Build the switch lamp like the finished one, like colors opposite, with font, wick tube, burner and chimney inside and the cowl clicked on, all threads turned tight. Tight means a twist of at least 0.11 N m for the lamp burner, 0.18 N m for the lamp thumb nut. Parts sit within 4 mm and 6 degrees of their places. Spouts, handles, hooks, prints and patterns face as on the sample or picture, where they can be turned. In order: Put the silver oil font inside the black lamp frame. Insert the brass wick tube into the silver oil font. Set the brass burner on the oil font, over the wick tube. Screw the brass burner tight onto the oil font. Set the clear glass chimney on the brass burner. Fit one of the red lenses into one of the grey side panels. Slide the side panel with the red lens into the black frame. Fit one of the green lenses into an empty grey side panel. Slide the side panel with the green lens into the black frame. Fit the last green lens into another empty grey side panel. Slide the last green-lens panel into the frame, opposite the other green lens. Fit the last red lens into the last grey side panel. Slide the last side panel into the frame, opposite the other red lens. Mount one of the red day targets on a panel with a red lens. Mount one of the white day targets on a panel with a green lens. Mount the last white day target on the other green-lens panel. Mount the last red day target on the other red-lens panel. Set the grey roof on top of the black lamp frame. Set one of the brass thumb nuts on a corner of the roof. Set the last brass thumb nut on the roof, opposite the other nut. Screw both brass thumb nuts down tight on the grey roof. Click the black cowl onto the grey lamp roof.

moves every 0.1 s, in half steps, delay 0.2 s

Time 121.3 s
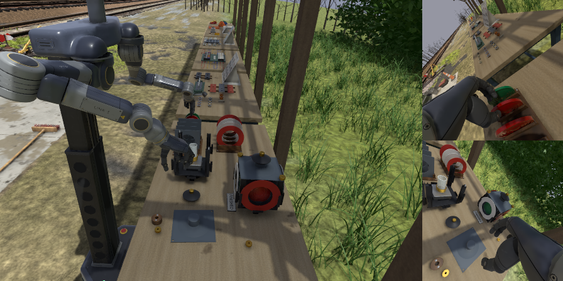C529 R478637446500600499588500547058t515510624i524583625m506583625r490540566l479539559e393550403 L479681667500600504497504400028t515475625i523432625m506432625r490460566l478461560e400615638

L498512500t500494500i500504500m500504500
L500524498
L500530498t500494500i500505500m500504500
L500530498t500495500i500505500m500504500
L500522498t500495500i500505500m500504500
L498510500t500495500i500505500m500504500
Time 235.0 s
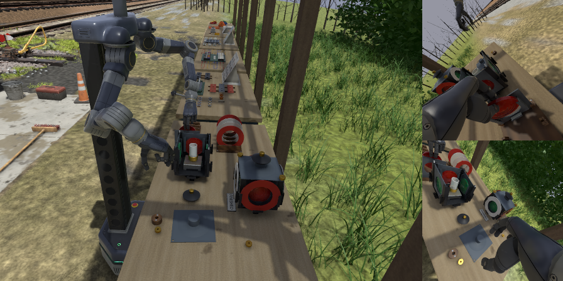C529 R461637446500600500588500547058t515510624i524583625m506583625r490540566l479539559e399619485 L476671590500600491502509600001t515463623i524447626m506447625r490457556l478459551e471585689

Le502502496
hold
hold
hold
hold
hold
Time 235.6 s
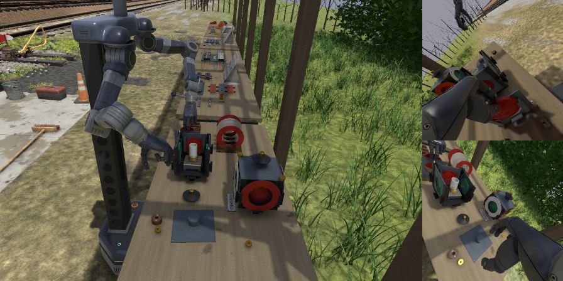C529 R461637447500600500588500547058t515510624i524583625m506583625r490540566l479539559e399619485 L477672589500600492502508600001t515462623i524447626m506446625r490457556l478459551e473585686

Lt506460477i495521489m499513492l501500500
Lt500501500i501488501m502487499
Lt501500500i500488501
Lt500501500i501488500m502487498
Lt500498500i502487500m502485500
Li502492500m500492501
Lt500496499i502497501m500497502
hold
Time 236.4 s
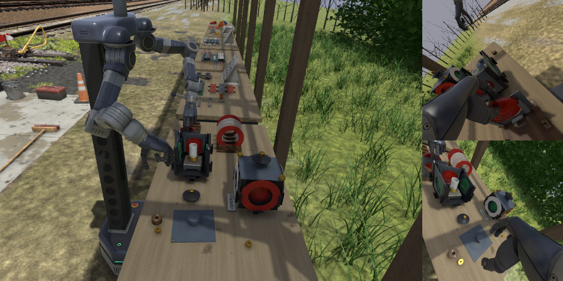C529 R461637446500600500588500547058t515510624i524583625m506583625r490540566l479539559e399619485 L477672589500600491502509600023t515467625i525431626m509428623r490457556l479458551e473585686

Lm500502500
Lm500502500
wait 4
L496500500
L496508500
L496518500
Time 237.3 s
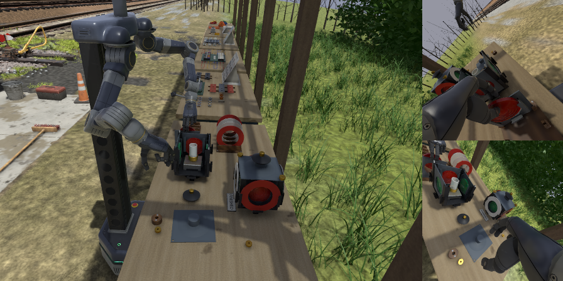C529 R461637447500600500588500547058t515510624i524583625m506583625r490540566l479539559e399619485 L476672589500600491502509600023t515467624i526430627m508429625r490457556l479458551e472585686

L498522502
L500524502
L500524502e496520496
L500524502e496520494
L498524500e492522498
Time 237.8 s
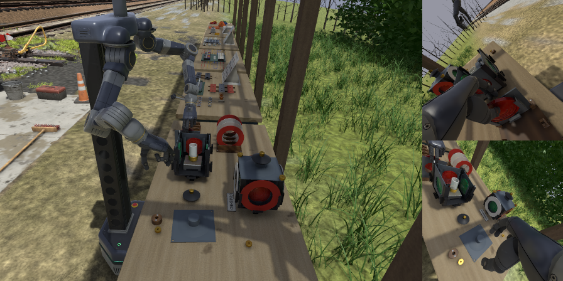C529 R461637447500600500588500547058t515510624i524583625m506583625r490540566l479539559e399619485 L476676589500600491502509600023t516467625i526430627m508429625r490457556l479458551e471589686

L498520502e492520498
L496512502e496512500
Le498506500
hold
hold
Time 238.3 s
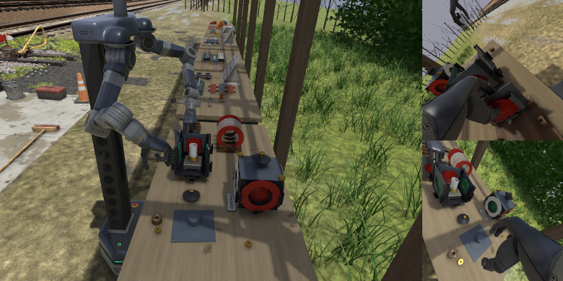C529 R461637447500600500588500547058t515510624i524583625m506583625r490540566l479539559e399619485 L476682590500600491502509600023t515467624i526430627m508429625r490457556l479458551e470593686

Lt500503500i497505498m498506500r500502507l500502506
Lt500506500
Lt500507500
L498490504498500500500t500503500i500501500
L500480508496500500500r500500502l500500502
L502476512496502500500t500498500r500500502
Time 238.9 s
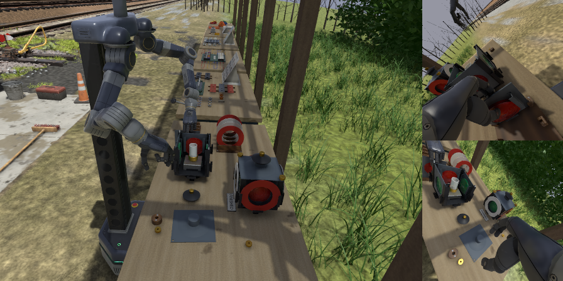C529 R461637446500600500588500547058t515510624i524583625m506583625r490540566l479539559e399619485 L476682589500600491502509600022t515472624i523435625m507435625r490459563l478461557e470593686

L500480512496502500500r500500502
L498488506t500499500l501500501
Lr500501501
hold
hold
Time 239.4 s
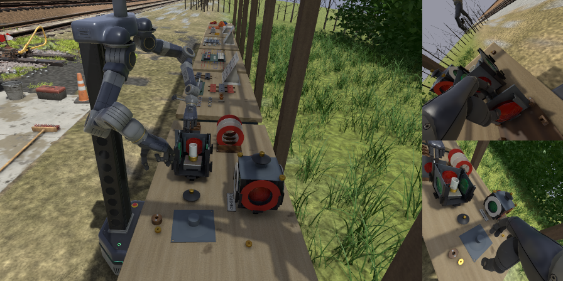C529 R461637447500600500588500547058t515510624i524583625m506583625r490540566l479539559e399619485 L477677591500599488503512599022t515472624i524435625m506435625r490459565l478461559e466593690

L500500496502500500500t500495500i500505500m500503501e516488486
L500500490504500500500m500504501e528480477
L500498492504500500500t500495500i500506500m500505500e520486482
Lt500495500i500506500m500506500
Lt500495500i500506500m500506500
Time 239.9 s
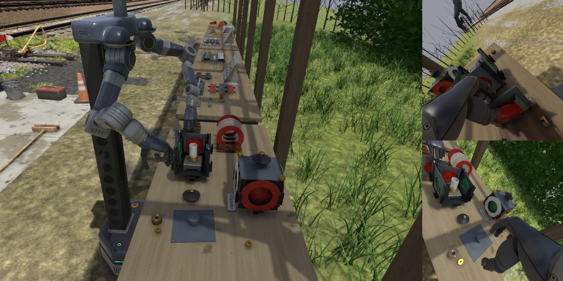C529 R461637446500600500588500547058t515510624i524583625m506583625r490540566l479539559e399619485 L477677590500599489503511599016t515468625i524438626m506437626r490460566l479461559e470591687

Lt500495500i500506500m500505500
Lt500501500i500506500m500506500
Lt500498499i499502499m500501499
Lt502483494i498508496m499507496r500500499l500500499
Lt505462480i496516491m498515490r500500497l500500498
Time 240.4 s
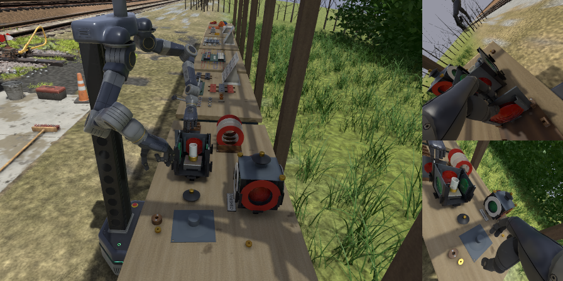C529 R461637447500600500588500547058t515510624i524583625m506583625r490540566l479539559e399619485 L477677589500600490503510599004t515464625i524446626m506445626r490460566l479461559e470590687

Lt509448463i493526485m498524483l501500497
Lt510445457i491527483m497526481r500500497
Lt509443455i488526484m496526482r500500497l501499498
Li491527484l500500498
L498490498t511444455r500500497l500500498
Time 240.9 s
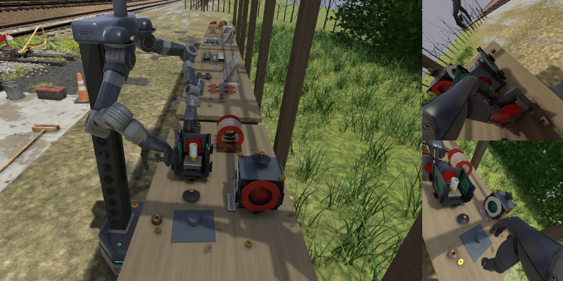C529 R461637447500600500588500547058t515510624i524583625m506583625r490540566l479539559e399619485 L477677590500600491503509600000t515463624i525448625m506448624r490460563l479461556e471590686

L498478498t512443455m498523484l500500498
L496472500t511447458i492528482m498525481r500499497l500499498
L496468502
L498476502
Lr500499498l500499498
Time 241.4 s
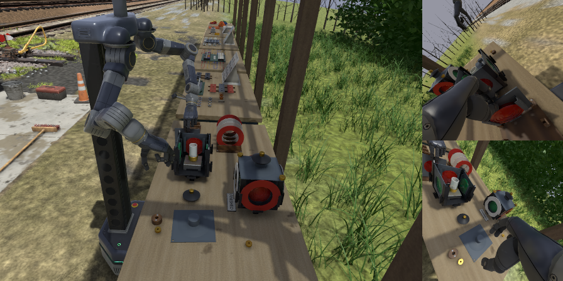C529 R461637446500600500588500547058t515510624i524583625m506583625r490540566l479539559e399619485 L477674589500600491503509600000t515460623i524449625m506449624r490460559l479460553e471588687

hold
hold
L498472500r500498499e506476502
L498444502e508456504
L496418502e504442512
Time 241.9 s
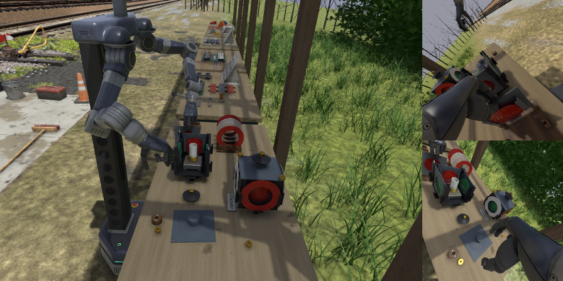C529 R461637446500600500588500547058t515510624i524583625m506583625r490540566l479539559e399619485 L477671589500600490503510599000t515460623i523449625m506449624r490459556l478459551e471586688

L496402502e500434514
L498392496e500432508
Re502498498 L500390486e502434500
L503396468e512438482
L505404450e523444462
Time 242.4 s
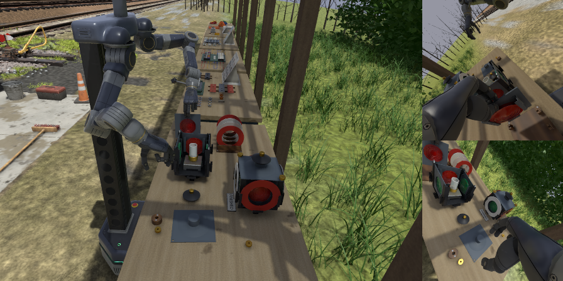C529 R461637446500600500588500547058t515510624i524583625m506583625r490540566l479539559e399619485 L477652589500600490503510599000t515460623i523449625m506449624r490457556l478458551e472570690

L507420430e533456443
L512434416e540468423
L514448404e540470411
L512460400
L512466398
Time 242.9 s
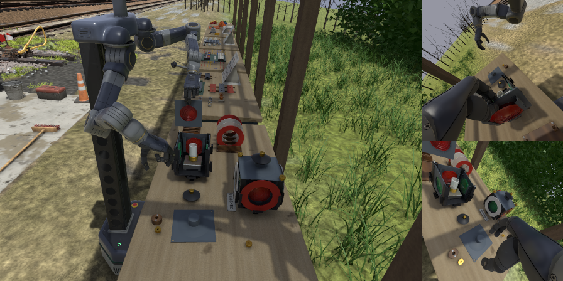C529 R461637446500600500588500547058t515510624i524583625m506583625r490540566l479539559e399619485 L480626573500600491503509599000t515460623i523449625m506449624r490457556l478458551e479555678

L514468398500500498500e524492398
L514470398e518496398
L512472398t510448459e510500398
L512478400e504508400
L512486408e500518406
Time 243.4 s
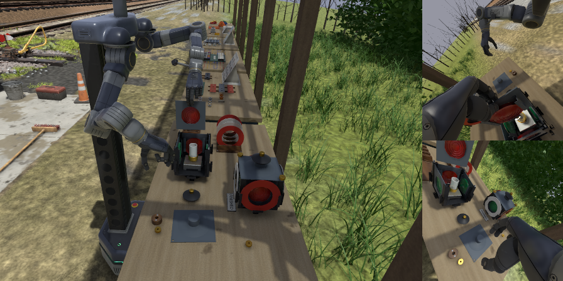C529 R461637446500600500588500547058t515510624i524583625m506583625r490540566l479539559e399619485 L484617544500600491504509600000t515460623i523449625m506449624r490457556l478458551e487552651

L509514428e498528424
L507542452e497536444
L502552478e499536468
L500546498500500498500e500528486
L498526504e500518494
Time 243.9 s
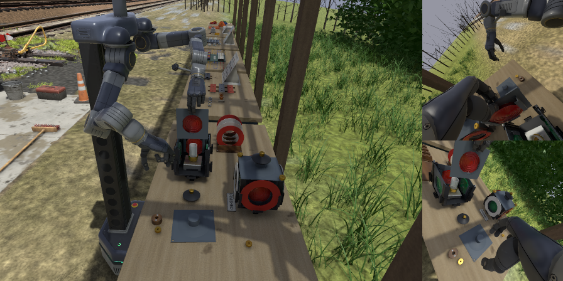C529 R461637446500600500588500547058t515510624i524583625m506583625r490540566l479539559e399619485 L487618521500600491503509600000t514460623i523449625m506449624r490457556l478458551e487558629

Le498502494
hold
hold
hold
hold
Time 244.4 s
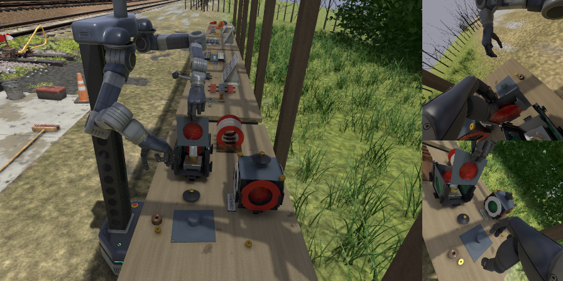C529 R461637447500600500588500547058t515510624i524583625m506583625r490540566l479539559e399620485 L487625521500600491504509600000t514460623i523449625m506449624r490457556l478458551e487561627

L498496506
hold
hold
hold
hold
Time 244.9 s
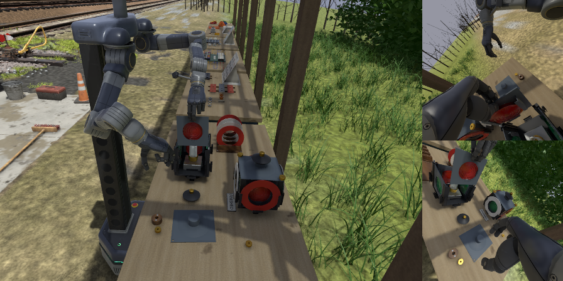C529 R461637446500600500588500547058t515510624i524583625m506583625r490540566l479539559e399619485 L487625521500600491504509600000t514460623i523449625m506449624r490457556l478458551e487561628

L498502504
L498506504502500502500
L496510504
L496508502502500502500
L496508504502500502500
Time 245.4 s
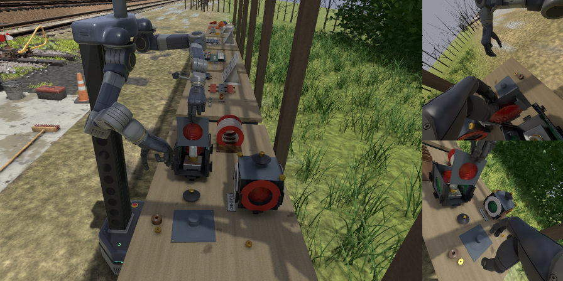C529 R461637446500600500588500547058t515510624i524583625m506583625r490540566l479539559e399619485 L488626521499600492503508600000t514460623i523449625m506449624r490457556l478458551e487561628

L498508504
L498508504502500502500
L498508504
L496508502
L498510502
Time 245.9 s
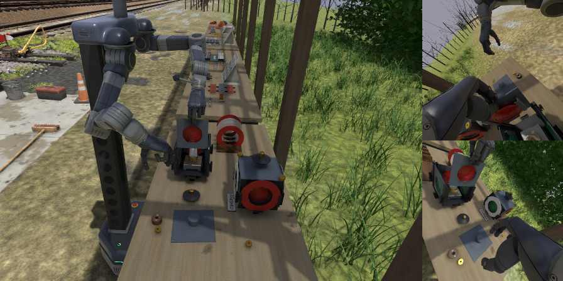C529 R461637446500600500588500547058t515510624i524583625m506583625r490540566l479539559e399619485 L487629521498600494503506600000t514460623i523449625m506449624r490457556l478458551e487564627

L498508502
L496506504
hold
hold
hold
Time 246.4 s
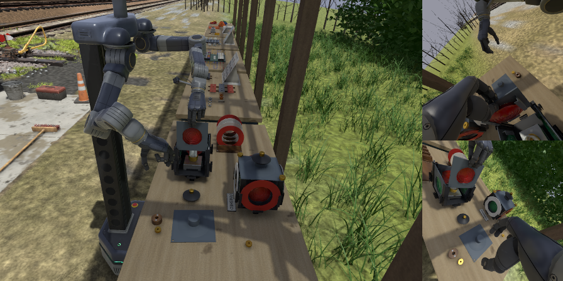C529 R461637446500600500588500547058t515510624i524583625m506583625r490540566l479539559e399619485 L487632521497600494503506600000t514460623i523449625m506449624r490457556l478458551e487566626

L498514502
L498534502
L496552502e496526488
L498562502
L496570504
